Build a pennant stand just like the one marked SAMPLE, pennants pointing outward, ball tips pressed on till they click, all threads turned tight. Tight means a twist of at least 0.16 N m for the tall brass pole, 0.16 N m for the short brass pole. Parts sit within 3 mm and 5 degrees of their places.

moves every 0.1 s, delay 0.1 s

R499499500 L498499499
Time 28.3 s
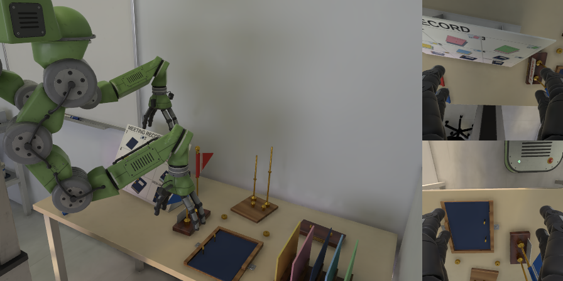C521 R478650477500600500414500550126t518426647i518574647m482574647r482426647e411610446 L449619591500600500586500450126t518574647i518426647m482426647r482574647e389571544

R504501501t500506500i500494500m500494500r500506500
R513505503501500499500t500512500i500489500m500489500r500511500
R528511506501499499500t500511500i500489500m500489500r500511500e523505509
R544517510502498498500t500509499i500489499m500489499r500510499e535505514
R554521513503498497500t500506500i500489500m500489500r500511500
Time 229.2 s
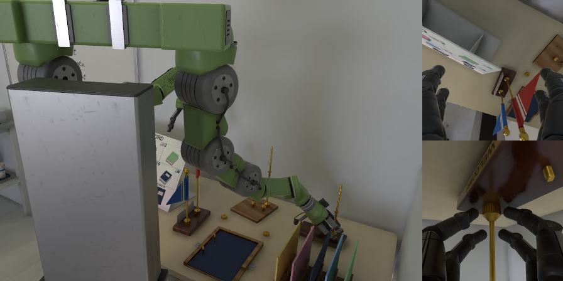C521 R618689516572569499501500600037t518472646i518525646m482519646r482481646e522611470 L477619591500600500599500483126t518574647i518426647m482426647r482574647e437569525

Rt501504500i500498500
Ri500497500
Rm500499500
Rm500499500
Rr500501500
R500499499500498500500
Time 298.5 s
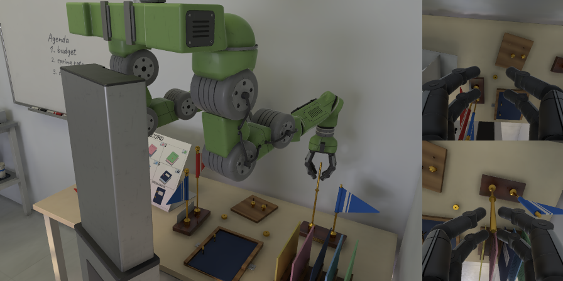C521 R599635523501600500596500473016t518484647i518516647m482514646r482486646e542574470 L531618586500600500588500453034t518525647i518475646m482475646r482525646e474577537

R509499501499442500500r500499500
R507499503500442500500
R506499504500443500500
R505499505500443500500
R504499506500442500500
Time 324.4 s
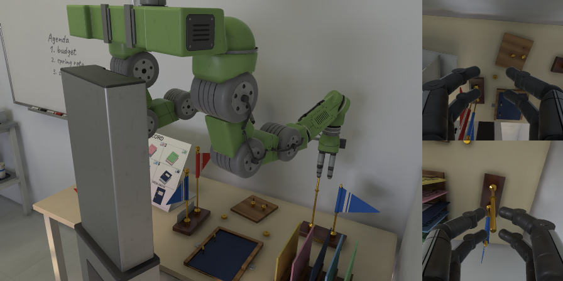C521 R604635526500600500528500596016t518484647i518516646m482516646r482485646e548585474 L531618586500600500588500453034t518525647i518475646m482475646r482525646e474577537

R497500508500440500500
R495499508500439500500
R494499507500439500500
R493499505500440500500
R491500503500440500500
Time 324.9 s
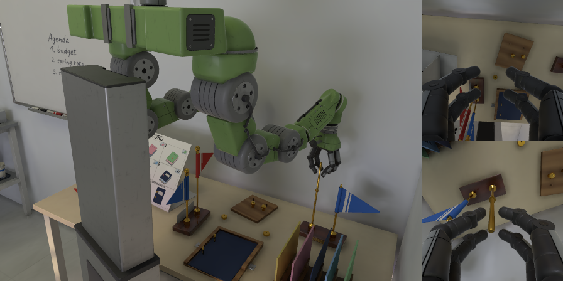C521 R603635531500600500428500569016t518484647i518516646m482516646r482485646e549588477 L531619586500600500588500453034t518525647i518475646m482475646r482525646e474577537

R490499502500440500500
R490499500499439500500
R490499498499440500500
R490500496500440501500
R491500494500442501500
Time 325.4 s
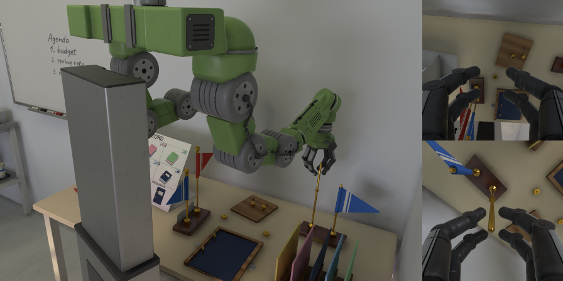C521 R598635532501600500405501469016t518484647i518516646m482516646r482485646e546593478 L531619586500600500588500453034t518525647i518475646m482475646r482525646e474577537

R494499493500446500500
R496499494500456500500e498502498
R497500495499468500500
R498499497500483500500
R498500498500494500500
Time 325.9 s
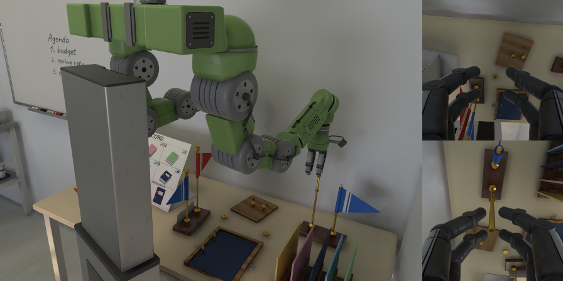C521 R596635529500600500461500408016t518484647i518516646m482516646r482485646e545595476 L531618586500600500588500453034t518525647i518475646m482475646r482525646e474576537

hold
hold
Rt501504499i500498500m500498500r500502500
Rt501506499i500495500m500495500r500504500
R500498499
Rt500505500i500495500m500495500r500504500
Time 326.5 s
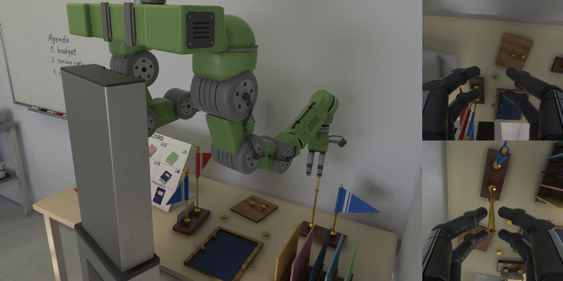C521 R596635529500600500466500406012t519487646i518515646m482515647r482486646e545596476 L531619586500600500588500453034t518525647i518475646m482475646r482525646e474576537

Rt500504500i500495500m500495500r500504500
Rt500499500i500495500m500495500r500504500
Ri500499500m500495500r500504500
Rm500495500r500504501
Ri500501499r500504500
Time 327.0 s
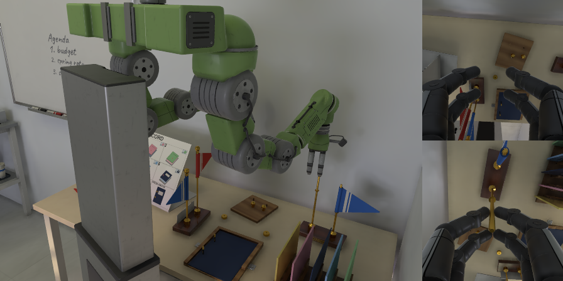C521 R596635529500600500466500406005t519489647i518510647m482507647r482492646e545596476 L531619586500600500588500453034t518525647i518475646m482475646r482525646e474576537

R499499500t500504499i500494498m500496498r500503498
Rt500508497i500488496m500491495r500509495
Rt500509497i500486495m500488494r500511494
hold
Ri500487494
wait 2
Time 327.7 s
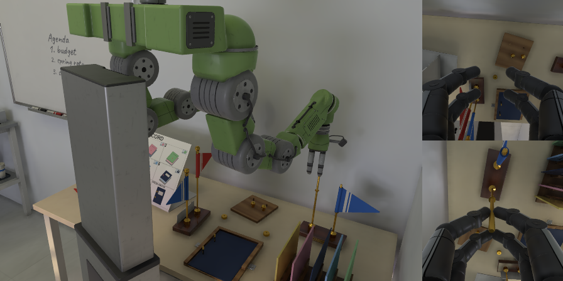C521 R596635529500600500466500406003t519490647i518509647m482505647r482493646e545596476 L531618586500600500588500453034t518525647i518475646m482475646r482525646e474576537

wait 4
Rt500504499i500493498m500495498r500505498
Rt500501500i500499500m500499500r500501500
Rt500499500i500501500m500501500r500499500
Rt500498500i500501500m500502500r500498500
Rt500497499i500502499m500502499r500498499
Rt500497500i500502500m500503500r500497500
Rt500496500i500506499m500508500r500494500
Ri500504499
Ri500503500
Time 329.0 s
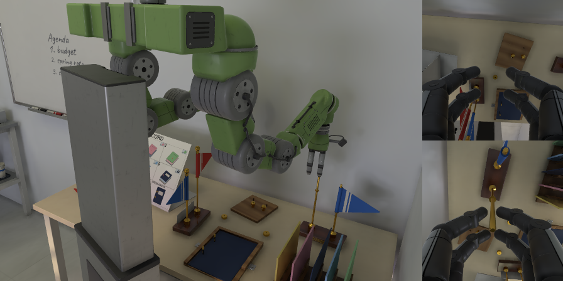C521 R596635529500600500466500406013t519485647i518514647m482511646r482488646e545596476 L531619586500600500588500453034t518525647i518475646m482475646r482525646e474576537

Rm500503500
Rr500499500
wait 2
Rt500505500i500494500m500496500r500504500
R499500498
Rt500505500i500494500m500496500
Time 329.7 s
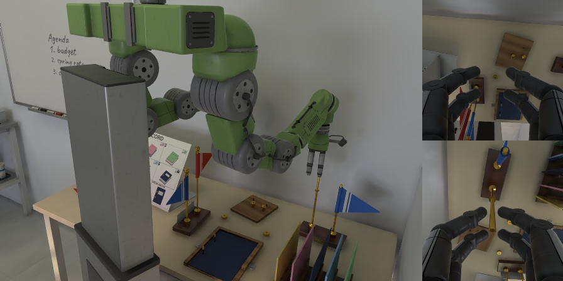C521 R596635529500600500466500406011t519487647i518514647m482514646r482487646e545596476 L531619586500600500588500453034t518525647i518475646m482475646r482525646e474576537

Rt500505500i500494499m500495500r500504500
Rt500501500i500494500r500504501
Ri500499499m500495500r500504500
R498499499t500500499m500495500r500505500
Rt500504499i500495498m500498499r500503499
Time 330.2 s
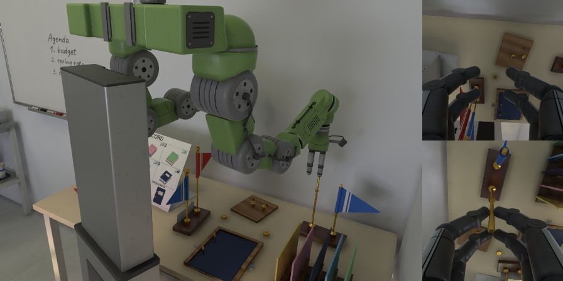C521 R596635529500600500466500406005t519489647i518509647m482508647r482492647e545596476 L531619586500600500588500453034t518525647i518475646m482475646r482525646e474576537

Rt500508498i500490497m500494497r500507497
Rt500511496i500485494m500490494r500511494
Ri500486494m500490495
R499499499
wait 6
R499499500500507500500
R499499501500516500500
R500499503500526500500
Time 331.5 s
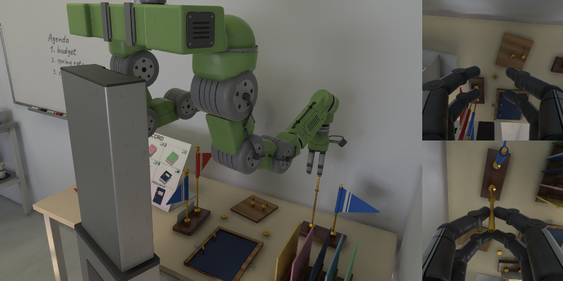C521 R596635529500600500463500407002t519490647i518508647m482506645r482494646e545596476 L531619586500600500588500453034t518525647i518475646m482475646r482525646e474576537

R502499503500533499500
R503499504500538499500
R503499503500540500500
R504499503501541500500
R505499502501541499500
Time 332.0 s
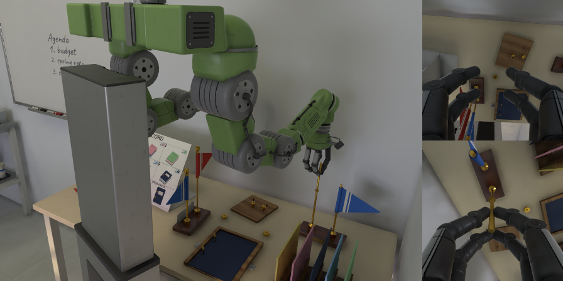C521 R597635531500600499417500444002t518490647i518508647m482506645r482494646e546592477 L531618586500600500588500453034t518525647i518475646m482475646r482525646e474576537

R505499501500541499500
R505499500500540500500
R505499499501540500500
R505499498501541499500
R505499497500541499500e503495501
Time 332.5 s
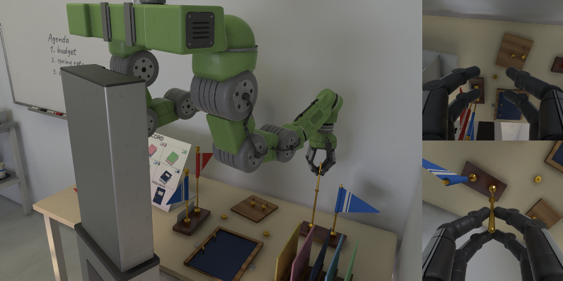C521 R600635532500600500401500513002t518491647i518508647m482506645r482494646e547588478 L531619586500600500588500453034t518525647i518475646m482475646r482525646e474576537

R505499496500541500500e505496501
R505499496500541500500
R504499495500541500500
R503499494500541499500
R502499493500541499500
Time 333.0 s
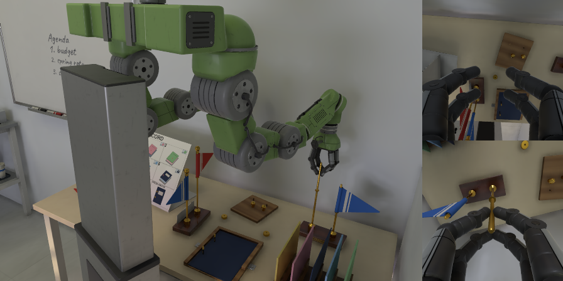C521 R603635531500600500435500576002t518491647i518508647m482506645r482494646e549585477 L531619586500600500588500453034t518525647i518475646m482475646r482525646e474576537

R502498492501541499500
R501499492501541500500
R500499492500541500500
R499499492500540500500
R498499492500540500500
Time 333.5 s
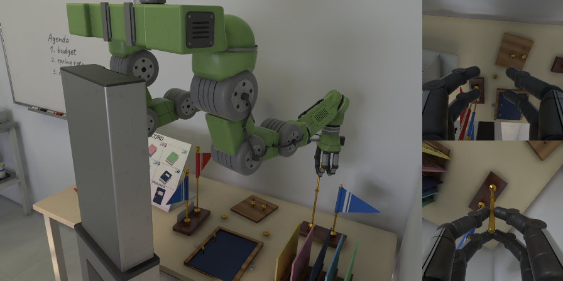C521 R604635528500600500504500600002t518491647i518508647m482506645r482494646e548582475 L530619586500600500588500453034t518525647i518475646m482475646r482525646e474576537

R497499492500541500500
R497499493500541500500e498497497
R496499493500541500500e497500497
R495499493500541500500e496497496 Le502501501
R494499494500541499500
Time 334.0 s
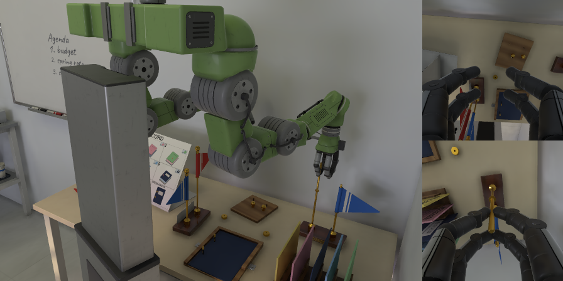C521 R603635525500600500569500572002t518491647i518508647m482506645r482494646e546580472 L530619586500600500588500453034t518525647i518475646m482475646r482525646e474576537

R493499495500541499500
R493499496500541500500
R493499497500540500500
R493499498500541500500e497500499
R493499499501541500500e497503500
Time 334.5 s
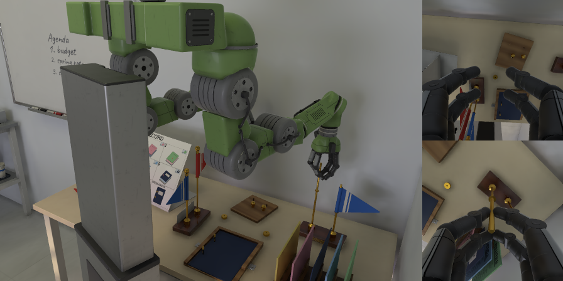C521 R600635523500600500600500507002t518491647i518508647m482506645r482494646e544577470 L530619586500600500588500453034t518525647i518475646m482475646r482525646e474577537

R493499500501541500500i499487495
R493499501500541500500e498498502
R494499502500541500500e499500503
R495499503500539500500e500500503
R496499504500536500500e500500504
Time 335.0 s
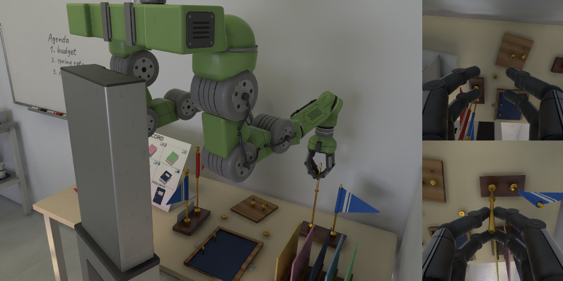C521 R597635524500600500579500438002t518490647i518508647m482506645r482494646e542578470 L531619586500600500588500453034t518525647i518475646m482475646r482525646e474577537

R496499503500530499500e501500503
R497499502500522499500e500500502
R498499500500512500500i499487494
hold
hold
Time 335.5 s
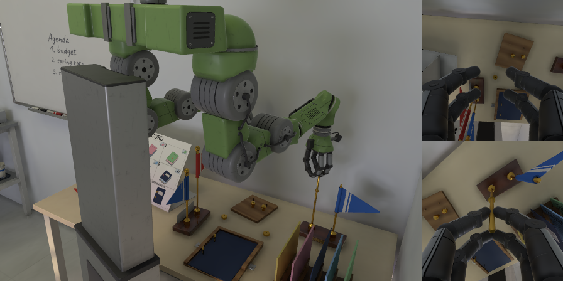C521 R596635526500600500543499410002t518491647i518508647m482506645r482494646e541578471 L531619586500600500588500453034t518525647i518475646m482475646r482525646e474577537

R498499499t500507497i499490496m500493497r500507497
R497499498501498500500t500502499i500497499m500498499r500502499
R498499497501489500500t500499500i500501500m500501500r500499500
R500499496500478500500t500499500i500501500m500501500r500499500
R502499495500463500500t500498500i500501500m500502500r500498500
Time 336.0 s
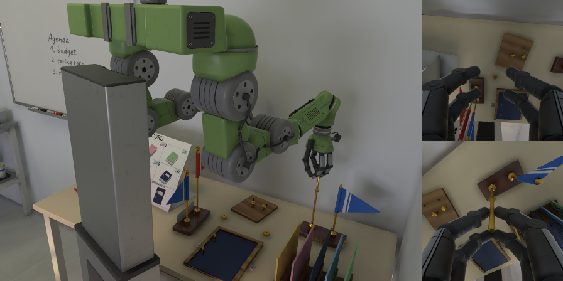C521 R596635525500600500551500414005t518489647i518510648m482507646r482493646e541578470 L531619586500600500588500453034t518525647i518475646m482475646r482525646e474577537

R504499494500452500500t500498500i500502500m500502500r500498500
R506499494500445500500t500495500i500507499m500506500r500494500
R508499495500441500500i500507498m500507500r500493500
R508499497500439500500i500505499m500506501
R508500499499439500500i500501500r500496501
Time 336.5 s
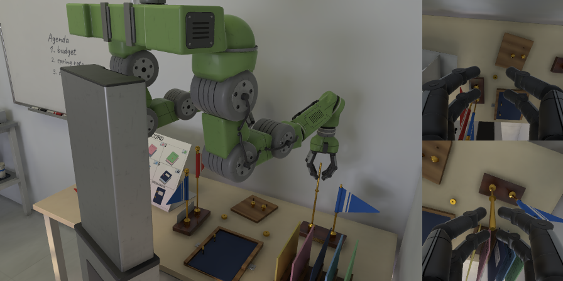C521 R599635523500600500599500488016t518484647i518516647m482513646r482487646e543581470 L531619586500600500588500453034t518525647i518475646m482475646r482525646e474577537

R508499501499440500500t500500499
R507499503500440500500i500499500m500501500
R506499505500439500500
R505499506500440500500
R503499507500440500500
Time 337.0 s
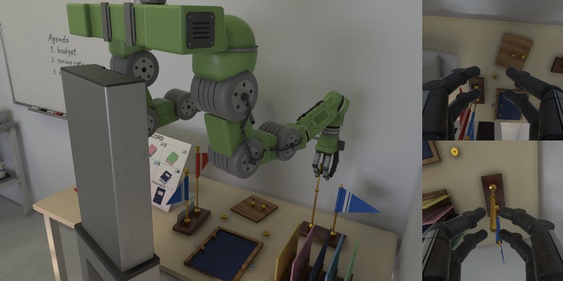C521 R603635525500600500557500582016t518484646i518516647m482516646r482484647e546584472 L531619586500600500588500453034t518525647i518475646m482475646r482525646e474577537

R501499508500440500500
R499499509500439500500
R497499509500439500500
R495499508500439500500
R493499506500439500500
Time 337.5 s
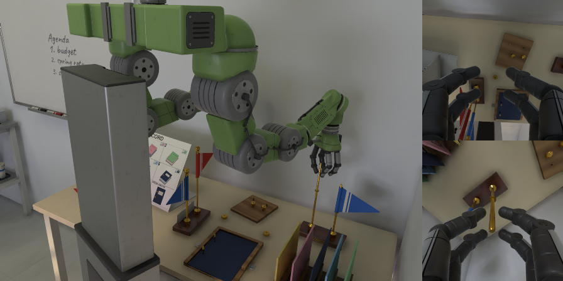C521 R603635529500600500454500589016t518484646i518516647m482516646r482484647e549586476 L531619586500600500588500453034t518525647i518475646m482475646r482525646e474577537

R493499505500440500500
R492499503500440500500
R490499502500440500500
R490500500499440500500
R490500498499439500500
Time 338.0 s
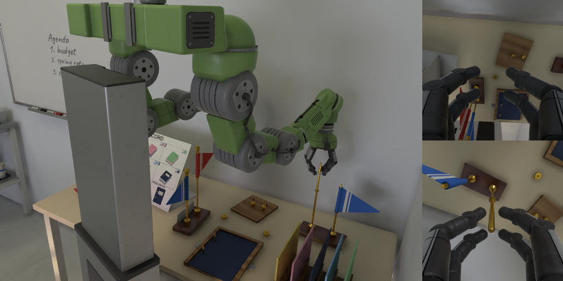C521 R600635532500600500400500501016t518484646i518516647m482516646r482484647e547590478 L531619586500600500588500453034t518525647i518475646m482475646r482525646e474577537

R491499496500440500500
R491499495500442500500
R493499494500446500500
R495500494500456501500
R497500494499469501500
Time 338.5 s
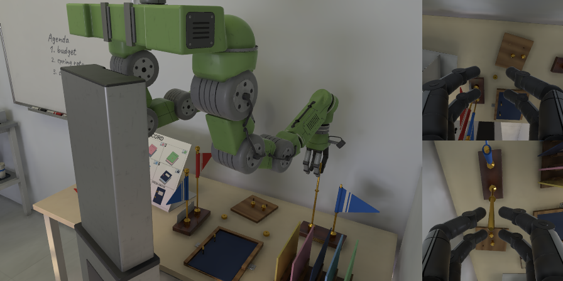C521 R596635530501600500447501416016t518484646i518516647m482516646r482484647e545595476 L531619586500600500588500453034t518525647i518475646m482475646r482525646e474577537

R498499496500483500500
hold
R499499499
hold
Rt500502500i500497500m500498500r500503500
Rt500505500i500495500m500495500r500505500
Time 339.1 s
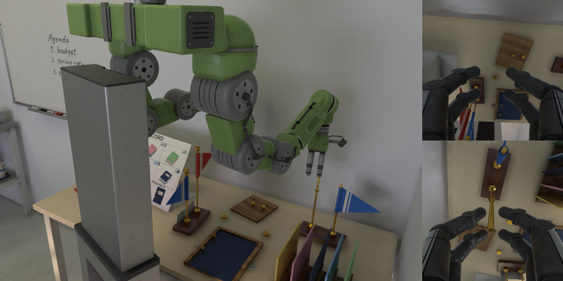C521 R595635529500600500466500406016t518484646i518516647m482516646r482484647e544596475 L531619586500600500588500453034t518525647i518475646m482475646r482525646e474577537

R499500500i500495500r500506500
Rt500505500i500495500m500495500r500506500
Rt500505500i500495500m500495500r500506500
Rt500505500i500495500m500495500r500506500
R499499499t500499500i500499500m500495500
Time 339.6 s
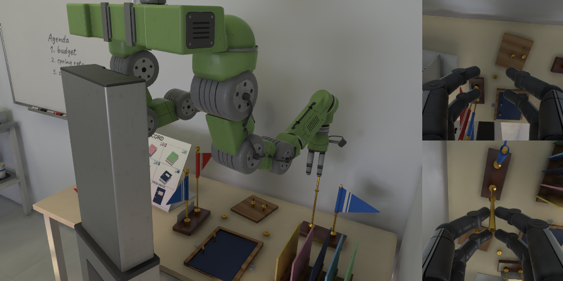C521 R595635529500600500466500406004t518490647i518510647m482509647r482492647e545596476 L531619586500600500588500453034t518525647i518475646m482475646r482525646e474577537

Rt500502499i500496498m500498499r500503499
Rt500506497i500491496m500494497r500507496
Rt500510496i500487494m500489494r500512494
Ri500487494r500511494
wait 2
R499499500500507500500
R500499501500515500500
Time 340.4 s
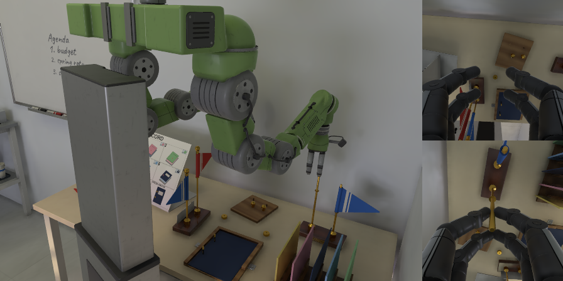C521 R595635529500600500465500406002t518491647i518509647m482507646r482495646e545596476 L531619586500600500588500453034t518525647i518475646m482475646r482525646e474577537

R501498503500525500500
R502499504500532499500
R503499504500537499500
R504499503500539499500
R504498502500540500500
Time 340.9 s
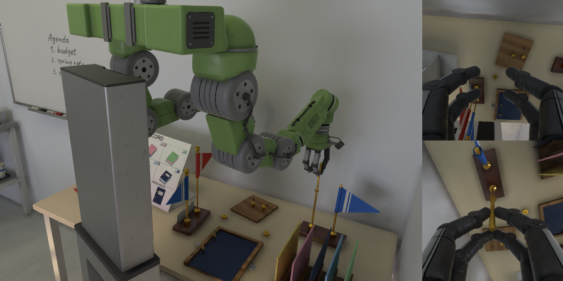C521 R597635531501600500423500437002t518491647i518509647m482507646r482495646e545594477 L531619586500600500588500453034t518525647i518475646m482475646r482525646e474577537

R505498502501540500500
R505499501501540499500
R505499500500540499500
R505499499500540499500
R506499498500540500500
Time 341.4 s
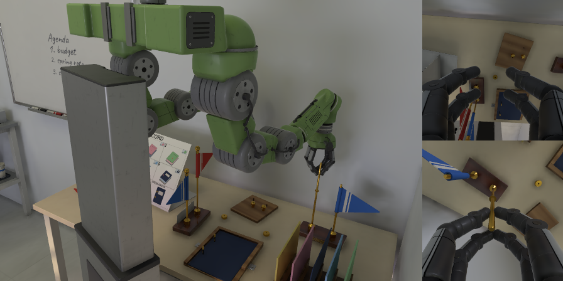C521 R600635532501600499400501503002t518491647i518509647m482507646r482495646e547589478 L531619586500600500588500453034t518525647i518475646m482475646r482525646e474577537

R505498497501540500500e504494501
R505499496500540499500e504496500
R504499495500540499500e504497500
R504499494500540500500e503494499 Le502501501
R503499493500540500500
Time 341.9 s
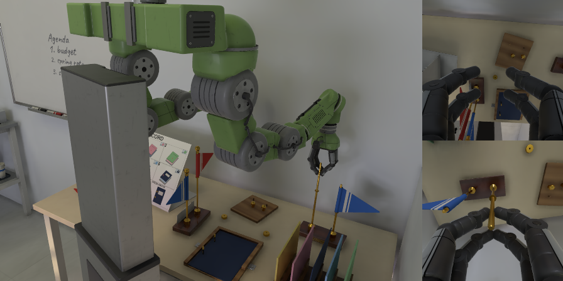C521 R603635531501600499427501568002t518491647i518509646m482507646r482495646e548586478 L531619586500600500588500453034t518525647i518475646m482475646r482525646e474577537

R502498493500540499500
R500499493500538499500t501509496i499489496
R499499493501535499500
R498499495501529500500
R497499496500521500500
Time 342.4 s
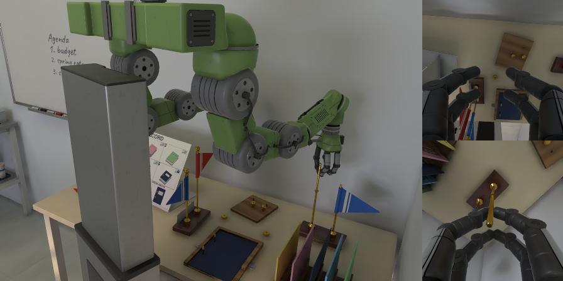C521 R605635528501600499486501599000t518492647i518506646m482507646r482495646e548584476 L531619586500600500588500453034t518525647i518475646m482475646r482525646e474577537

R497499499500511500500i499492496
R497499500500504500500
hold
hold
hold
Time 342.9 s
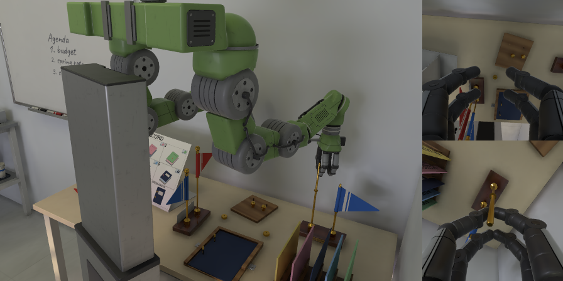C521 R605635527501600499501501600000t518493646i518506646m482507646r482495646e548583475 L531619586500600500588500453034t518525647i518475646m482475646r482525646e474577537

hold
hold
hold
hold
Rt500504498i499495498m500494497r500506497
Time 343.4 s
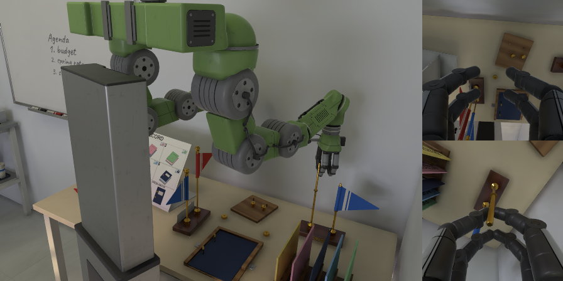C521 R605635527501600499501501600000t518493646i518506646m482507646r482495646e548583475 L531619586500600500588500453034t518525647i518475646m482475646r482525646e474577537

Rt500501500i500499500m500499500r500501500
Rt500499500i500501500m500501500r500499500
Rt500498500i500501500m500502500r500499500
Rt500498500i500502500m500502500r500498500
Rt500497500i500502500m500503500r500497500
Rt500494500i500506500m500505500r500492500
Ri500506499m500505500
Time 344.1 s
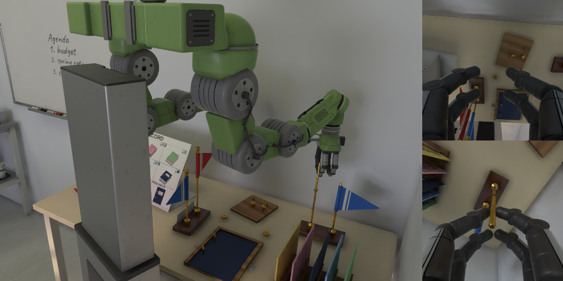C521 R604635528501600499500501600006t518489647i518511647m482510646r482492646e548583475 L531619586500600500588500453034t518525647i518475646m482475646r482525646e474577537

Ri500506499m500504500r500494500
hold
Ri500501500
Ri500498500m500501500
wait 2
R498500502501500500500
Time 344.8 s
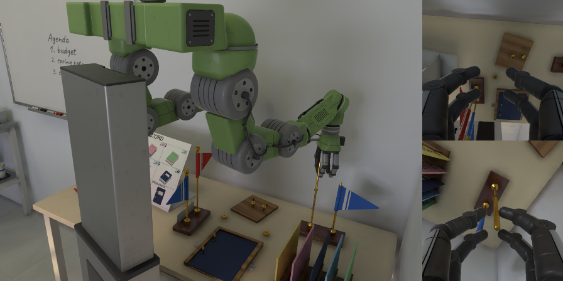C521 R604635528501600499500501600016t518485646i518516646m482515646r482485646e548583475 L531619586500600500588500453034t518525647i518475646m482475646r482525646e474577538

R497500504501500501500
R497500503
hold
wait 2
R500499499t500505500i500497500m500496500r500505500
R501499499
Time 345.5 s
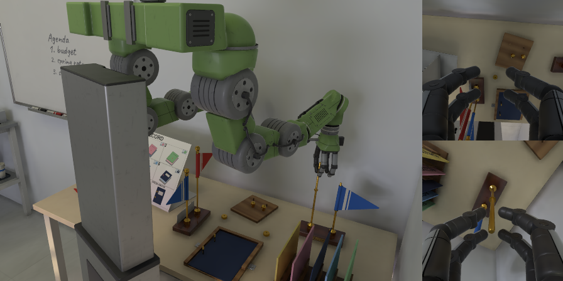C521 R604635529500600500500500600015t518485646i518516646m482515646r482485646e548583476 L531619586500600500588500453034t518525647i518475646m482475646r482525646e474577537

Rt500505500i500496500
Rt500505500i500496500m500496500r500505500
Rt501500500m500496500r500505500
Rt500499500i500496501m500496500r500505500
Ri500496500m500496500r500504500
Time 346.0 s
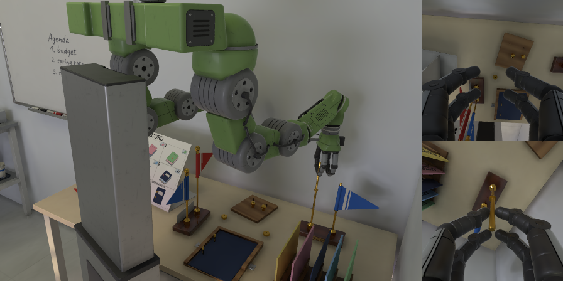C521 R604635529500600500500500600005t518490647i518511646m482510646r482492647e549582476 L531619586500600500588500453034t518525647i518475646m482475646r482525646e474577537

Ri500501500m500496500r500503500
Rt500503499i500497499m500498499r500503499
Rt500507497i500492496m500493496r500508496
Rt500509496i500487495m500489494r500512494
Ri500488495
R499499499500501500500
R499499498500507500500
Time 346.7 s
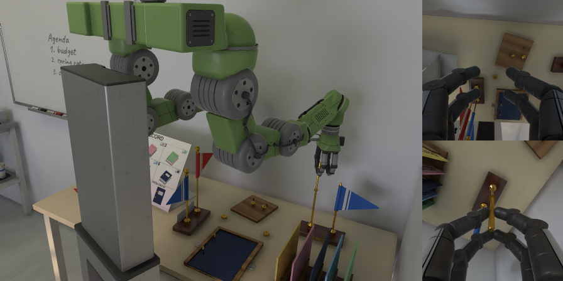C521 R604635529500600500500500600002t518490646i518509646m482507646r482495646e549582476 L531619586500600500588500453034t518525647i518475646m482475646r482525646e474577537

R499499497500514499500
R499499495501524499500
R498499494501531500500
R497499493500536500500t500505498i500493497m500494497r500507496
R496499493500538500500i500494497m500495498r500506497
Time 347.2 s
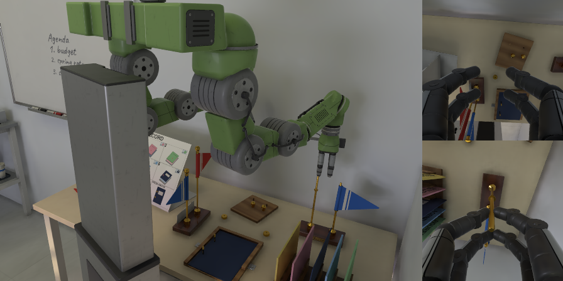C521 R604635527500600500537500593002t518490646i518508646m482507646r482495646e548582475 L531619586500600500588500453034t518525647i518475646m482475646r482525646e474577537

R495499494500539500500t501505498i500493497m500494497r500507497
R494499495500539500500t501506498i500491497m500492497r500508497
R494499495500538500500t501507497i500490496m500491496r500510496
R493499497501538500500t501508497i500489495m500490496r500511495
R492499498501539500500e496499497
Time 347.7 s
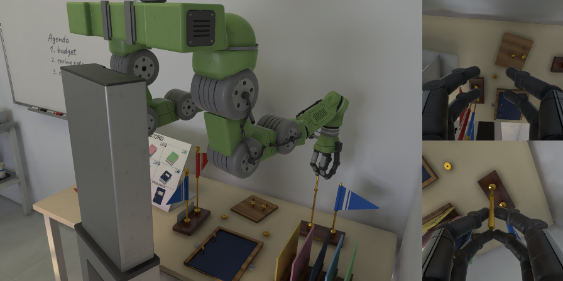C521 R602635524500600500588500548001t518491646i518508646m482507646r482495646e546579472 L531618586500600500588500453034t518525647i518475646m482475646r482525646e474577537

R492499499500539500500
R492499500500539500500
R492499501501539500500
R492499502501538500500e497498500
R492499503500538500500t500504498i500492497m500489495r500511495e498501501
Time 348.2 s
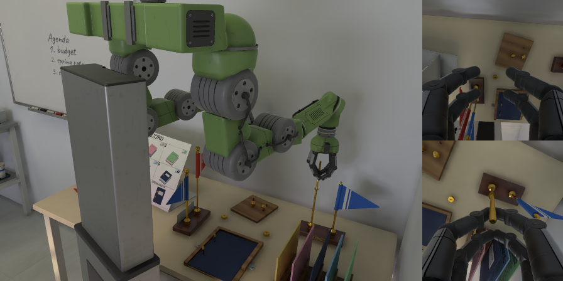C521 R599635524500600501598500480000t519495645i518505644m482507646r482495646e543577470 L531619586500600500588500453034t518525647i518475646m482475646r482525646e474577538

R493499503500539500500e498500502
R494499503500539500500e499499502
R495499504500537500500e500500503
R496499504500534500500e500499503
R497499503500528500500e501498503
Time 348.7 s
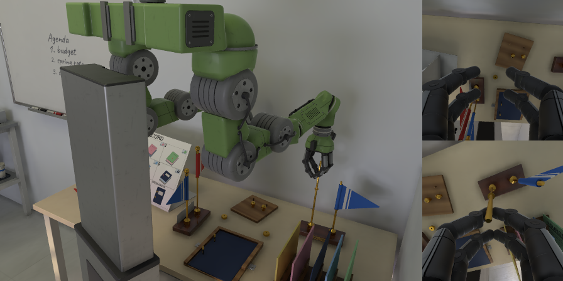C521 R596635526500600501564500423000t518493645i518505645m482507646r482495646e541577471 L530619586500600500588500453034t518525647i518475646m482475646r482525646e474577538

R498500502500521500500
hold
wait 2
R500500499500500500500
hold
Ri500493497m500490496r500510495
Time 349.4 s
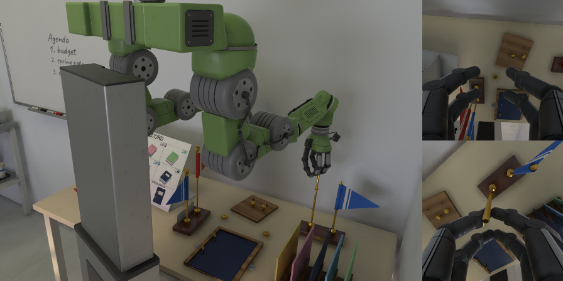C521 R595635527500600500543500410000t518493645i518505645m482507646r482495646e541576471 L530619586500600500588500453034t518525647i518475646m482475646r482525646e474577538

Rt500505498
hold
Rt500504498i500494497m500492496r500508495
Rt500498499i500501499m500499498r500500498
Rt500490500i500511501m500509500r500489500
Rt500486501i500516502m500515501r500483501
Rt501487501
R499499499t500494501i500508501r500491501
Rt500499500m500503500r500497500
